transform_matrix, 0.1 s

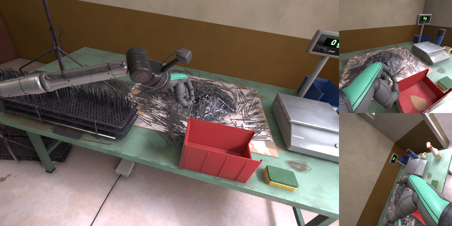R 401 -315 584, 81 59 -6, 54 -78 -31, 96, tips 15 -12 123, 21 106 124, 4 106 125, -13 107 122, -28 104 102. L 592 -119 227, 3 -58 -81, -99 6 -8, 0, tips 17 -38 106, 19 -50 107, 7 -44 69, -10 -41 61, -21 -40 55. Camera 120 -131 537, 79 13 -60, 24 -96 11
right matrix: 0.234 0.544 0.806 0.401 -0.219 -0.778 0.589 -0.315 0.947 -0.314 -0.063 0.584; gripper: 0.096; thumb: 0.015 -0.012 0.123; index: 0.021 0.106 0.124; middle: 0.004 0.106 0.125; ring: -0.013 0.107 0.122; little: -0.028 0.104 0.102
left matrix: -0.100 -0.995 0.029 0.592 -0.811 0.065 -0.581 -0.119 0.576 -0.082 -0.813 0.227; gripper: 0.000; thumb: 0.017 -0.038 0.106; index: 0.019 -0.050 0.107; middle: 0.007 -0.044 0.069; ring: -0.010 -0.041 0.061; little: -0.021 -0.040 0.055

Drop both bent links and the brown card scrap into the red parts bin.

right matrix: 0.233 0.545 0.805 0.401 -0.220 -0.777 0.590 -0.315 0.947 -0.314 -0.061 0.584
left matrix: -0.124 -0.992 0.033 0.593 -0.815 0.083 -0.574 -0.177 0.567 -0.098 -0.818 0.226; thumb: 0.017 -0.039 0.105; index: 0.019 -0.049 0.106; middle: 0.007 -0.044 0.068
